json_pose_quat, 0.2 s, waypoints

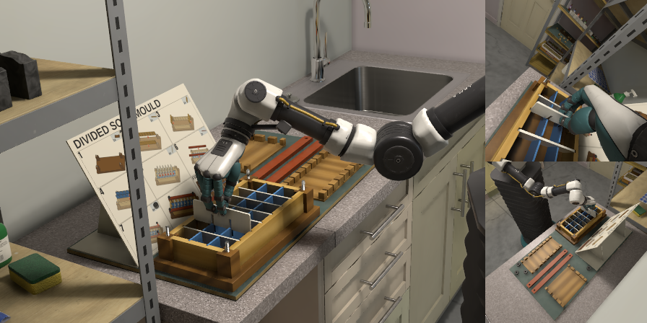R 620 -136 121, 7 7 -99, 48 87 10, 0, tips 14 41 124, 24 53 125, 5 55 125, -10 43 56, -22 42 51. Base. Camera 328 1241 815, 16 -91 -39, -99 -15 -6
{"arm": {"position": [0.620, -0.136, 0.121], "rotation": [0.027, 0.250, 0.967, 0.044], "gripper": 0.000, "thumb": [0.014, 0.041, 0.124], "index": [0.024, 0.053, 0.125], "middle": [0.005, 0.055, 0.125], "ring": [-0.010, 0.043, 0.056], "little": [-0.022, 0.042, 0.051]}, "base": [0.000, 0.000, 0.000]}

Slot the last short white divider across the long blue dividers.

{"arm": {"position": [0.621, -0.137, 0.117], "rotation": [0.017, 0.250, 0.967, 0.044], "thumb": [0.017, 0.058, 0.118], "index": [0.022, 0.045, 0.122], "middle": [0.006, 0.046, 0.121], "little": [-0.021, 0.042, 0.051]}}
